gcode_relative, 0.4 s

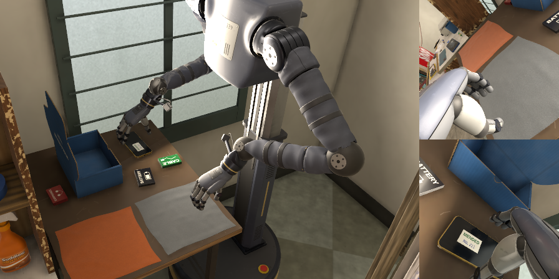R 322 -253 46, 2 -3 -100, 100 9 2, 96, tips 15 -12 123, 21 106 124, 4 106 125, -13 107 122, -28 104 102. L 272 209 91, 2 3 -100, -99 16 -2, 50, tips 15 -14 124, 21 -79 126, 4 -79 126, -12 -80 122, -27 -82 109. Base. Camera 822 1012 1086, -44 -66 -61, -86 51 7

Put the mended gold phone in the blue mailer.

T1 G91 G1 X0.0 Y-0.6 Z-10.2 A0.1 B0.5 C0.5 S96.0
T2 G91 G1 X0.0 Y0.0 Z0.0 A0.0 B0.0 C0.0 S49.9
